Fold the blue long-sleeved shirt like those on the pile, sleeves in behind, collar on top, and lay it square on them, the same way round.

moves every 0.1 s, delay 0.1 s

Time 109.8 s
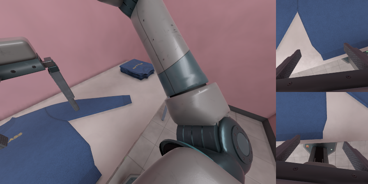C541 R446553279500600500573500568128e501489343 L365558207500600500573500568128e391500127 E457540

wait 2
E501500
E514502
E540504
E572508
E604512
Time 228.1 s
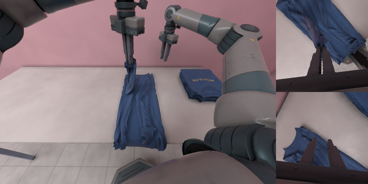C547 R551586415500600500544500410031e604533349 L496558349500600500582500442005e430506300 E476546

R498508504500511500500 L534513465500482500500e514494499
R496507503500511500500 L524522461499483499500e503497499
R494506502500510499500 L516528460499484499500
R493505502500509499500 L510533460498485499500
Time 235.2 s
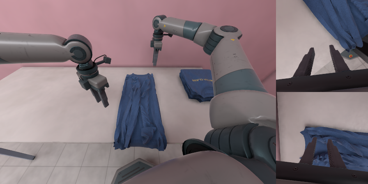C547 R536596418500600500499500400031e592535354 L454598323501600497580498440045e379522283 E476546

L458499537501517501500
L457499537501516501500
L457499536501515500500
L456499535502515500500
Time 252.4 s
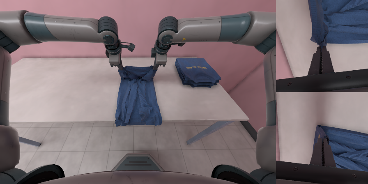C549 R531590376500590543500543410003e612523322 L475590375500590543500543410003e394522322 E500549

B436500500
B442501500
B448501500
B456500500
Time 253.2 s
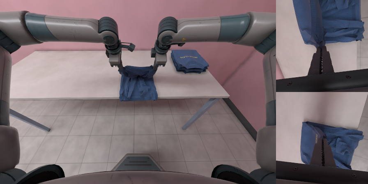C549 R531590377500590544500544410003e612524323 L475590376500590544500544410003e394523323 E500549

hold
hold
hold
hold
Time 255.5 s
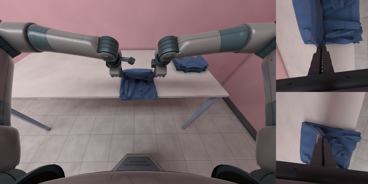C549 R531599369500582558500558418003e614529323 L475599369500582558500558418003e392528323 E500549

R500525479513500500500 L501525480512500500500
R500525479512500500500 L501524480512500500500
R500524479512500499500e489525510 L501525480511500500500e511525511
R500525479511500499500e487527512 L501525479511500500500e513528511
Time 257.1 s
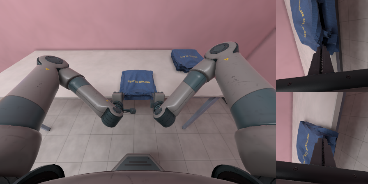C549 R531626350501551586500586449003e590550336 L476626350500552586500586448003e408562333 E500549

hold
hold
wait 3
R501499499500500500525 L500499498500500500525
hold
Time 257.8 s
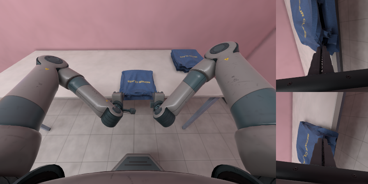C549 R531626350501552586500586448014e590550336 L476626350500552586500586448007e408562333 E500549

hold
hold
hold
hold
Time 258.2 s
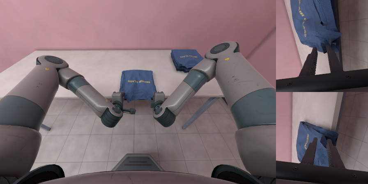C549 R531626350501552586500586448028e590550336 L476626350500552586500586448028e408562333 E500549

hold
B499500500
B490500500
B475500500
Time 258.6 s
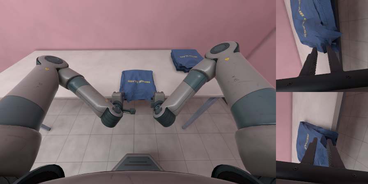C550 R531626350501552585500585448028e590550335 L476626349500552585500585448028e408562332 E500549

B462500500
B459500500
B466500500
L500501503 B482500500
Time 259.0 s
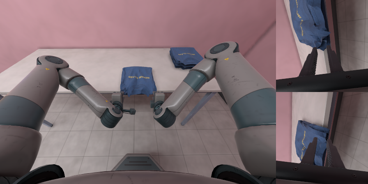C549 R531625351500551586500586449028e590550338 L476625350500551586500586449028e408562335 E500549

R500503505 B494505500
B496516500
B490530500
B484542500
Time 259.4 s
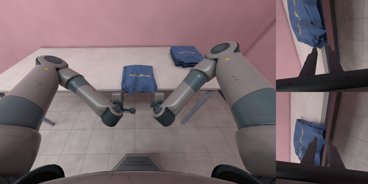C550 R530627350500552585500585448028e588550334 L475626350500552585499585448028e406562331 E500549

B480551500
B478556500
B478558500
B479556499
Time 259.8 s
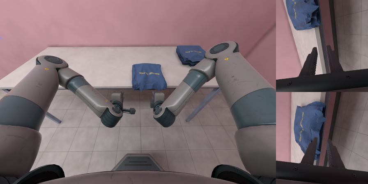C549 R531626350501552586500586448028e590550336 L476626350500552586500586448028e408562333 E500549

B481552499
B484544500
B488533500
B492520500
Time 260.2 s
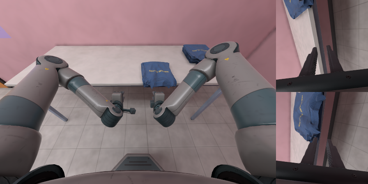C549 R532626351501551586500586449028e591550336 L476626350501552586500586448028e409562334 E500549

hold
hold
hold
hold
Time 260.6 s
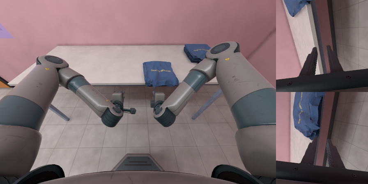C549 R531626350501552586500586448028e589550336 L476626350500552586499586448028e408562333 E500549

hold
hold
hold
hold
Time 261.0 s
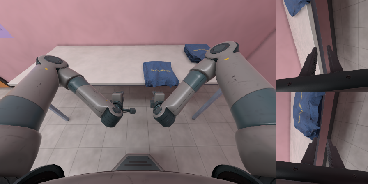C549 R531626350501552586500586448028e590550336 L476626350500552586500586448028e408562333 E500549

R498515497494499504540 L500499499500500500540
R494530495488499508540 L500499499500500500540
R492540493483498512540 L500499499500500500540
R492541492481498514522e541518485 L501499499500500500522
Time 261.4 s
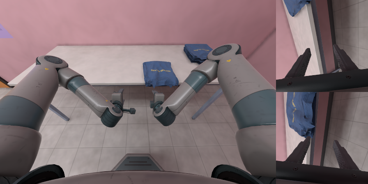C549 R530634349496560580495579439073e595553334 L476626350500552586500586448073e408562333 E500549

R492539490481497515500e547524480
R491536489482498515500e550529478
R491532488482498515500e550532474
R491529487483498516500e548533471
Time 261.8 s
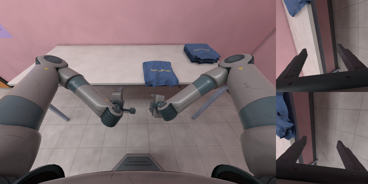C549 R526647346483575565484562424090e610562328 L476626350500552585500586448090e408562333 E500549

R492526486483498516500e547531469
R492522486484498517500e540523471
R492518485484498517500
R492514485485499518500e534513473
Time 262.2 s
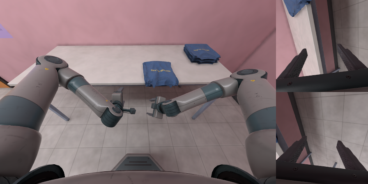C549 R524656342467581549475542413090e624571319 L476626350500552585500585448090e408562333 E500549

R493510485485499518500e534516470
R495507486486500519500e531514470
R496503486487500519500
R496500486487501519500
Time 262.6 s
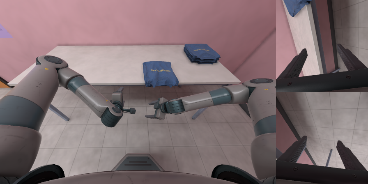C549 R522659337452580536469523408090e632575311 L476626350500552585500585448090e408562333 E500549

R497495487487501519500e523504475
R497492487487501520500e522504475
R498488487488501520500
R499485487488502520500
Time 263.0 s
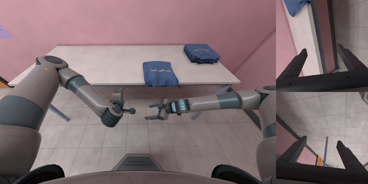C549 R521657333433570524465498406090e642576301 L476626350500552585500585448090e408562333 E500549

R498483486488503520500
R497481487488503519500
R496481486487504518500
R495481487485505516500
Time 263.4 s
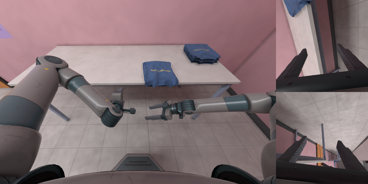C549 R520651328419556517465477409090e646573296 L476626350500552586500586448090e408562333 E500549

R495484488483507513500
R496486492483508511500
R497489495482510509500
R498490497482510509500
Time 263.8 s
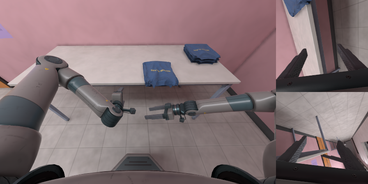C549 R519647325414548514462456418090e647570296 L476626350500552586500586448090e408562333 E500549

R498492499482511508500 L502500502501500500500
R498492501482511508500e501502498 L506500505501501500500
R499493503482512507500e501504497 L511502508502502500500
R500493503482512507500e502504496 L515502510502502500500
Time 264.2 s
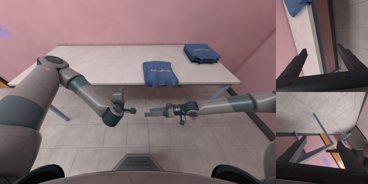C549 R519644326411542516457434438090e648570295 L477626352501551586499586449090e409562333 E500549

R501495505482512506500e503506494 L517503511503502500500
R501495505482512506500 L518503512503502500500
R502496507482512506500 L518503511503502500500
R502497507482513506500 L517503511502503500500
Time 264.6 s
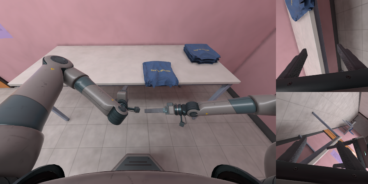C549 R519642328411540520455421458090e649572293 L483627356502548587498587452090e412563335 E500549

R502498508483513505500 L517503509502503499500
R503500507484512505500e508532474 L516503509502502499500
R504499507484512505500e507535471 L518503507503502499500
R504500508484513505500e505534472 L518503508503502500500
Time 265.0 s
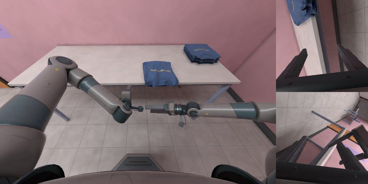C549 R521642331411539525457411485090e652581284 L490629360505546589497589454090e418564336 E500549

R505501509483514505500e503533473 L519503507503502500500
R506503510483514505500e501529476 L520503507503502500500
R508504511483515505500e500526478 L520504506503503499500
R509504511483515504500e499524480 L520504505
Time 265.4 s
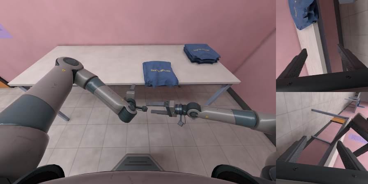C549 R522643334413540530461408507090e653590277 L496630362507543590496590457090e422566337 E500549

R511505512484516504500 L520504505502502499500
R512506513484516504500 L520503504502502500500e518504502
R516508515486517503500 L521503504503502500500e519502503
R519508519489519502500 L521504504503503500500
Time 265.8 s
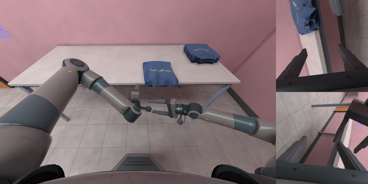C549 R527645338417542538469410532090e653598270 L503632364509541591495591459090e428568337 E500549

R525506525494521501500 L521504504503502499500
R531503530499522500500 L520504503502502499500
R537500533503522499500 L520503502502502499500
R539498532506523498500 L520503502502502500500
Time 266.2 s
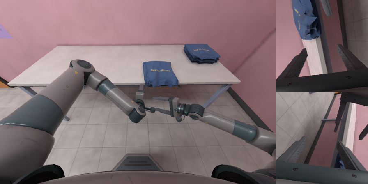C549 R535647347428544553479413544090e651606261 L510633366512538592495593462090e434569338 E500549

R541496530507523497500e479543460 L521504502503502500500
R543494528507523496500e470550457 L521504502503502500500
R546492525507523496500e463553457 L521504501503502499500
R547491522508523495500e456554459 L521504500502502499500
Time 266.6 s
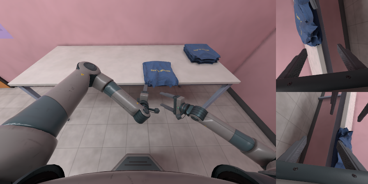C549 R549646358445542572487410543090e646619249 L517635367514535593494594465090e440572338 E500549

R548490518508523495500e450553461 L521504499502502499500
R549488516508522495500e443552465 L521504499502502499500
R549486513508522495500e437550469 L518503499
R548484510509521495500e425551473 L514503498502501500500
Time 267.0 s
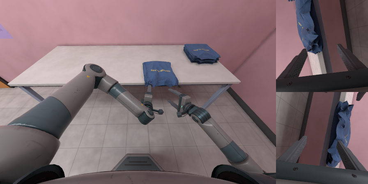C549 R568642365471537588494407536090e626639233 L526637367516532593494595468090e448575337 E500549

R538487506507517496500e431542481 L508501499501501500500
R522492502504511497500e451527489
Re475512497 L501499499
hold
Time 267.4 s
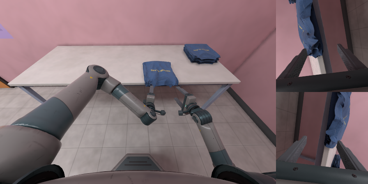C549 R579639367485532593496405532090e611649228 L528638367517532593494595469090e450576337 E500549

hold
hold
hold
hold
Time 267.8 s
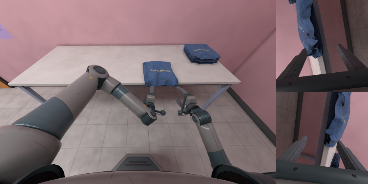C549 R579639367486532594495405532090e608650228 L528638367517532593494595469090e450576337 E500549

R498498500 L498499500
R497498500
hold
hold
hold
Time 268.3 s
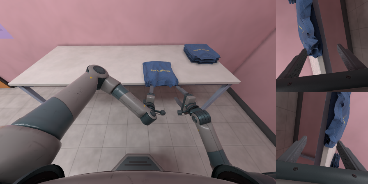C549 R578639367486532594495405532090e608650228 L528638367517532593494595469090e450576337 E500549

hold
R498498500503500500500e487506496 L500499500503499500500
R497498501506501501500e474511492 L502499501506499499500
R496498504511501501500e463515489 L504499503510498498500
R496498506513502502500e460515488 L505499504513497498500e513522493
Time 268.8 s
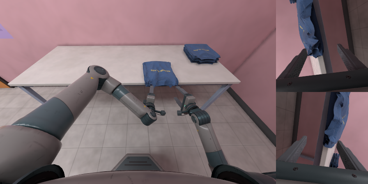C549 R577639367486528595496404528090e601653226 L528638367517528595495596473090e452578336 E500549

R495498509515503502500e458514491 L506499506515497497500e511531490
R495497511515503502500e459512495 L505499509516497498500e506535489
R494497516514503501500e463510504 L505499515514497498500e502534489
R494497521512502501500e468508513 L505499520512498498500e498530489
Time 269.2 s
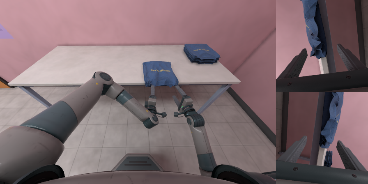C549 R576638370488513598499401513090e591656224 L530638370514513598498599487090e455586334 E500549

R495498526508502501500e475506522 L504499524e493524492
R497498528e480505528 L502499527504500499500e487518494
R499498529e483504532 L500499529e485514496
R499498529e484502533 L498499530
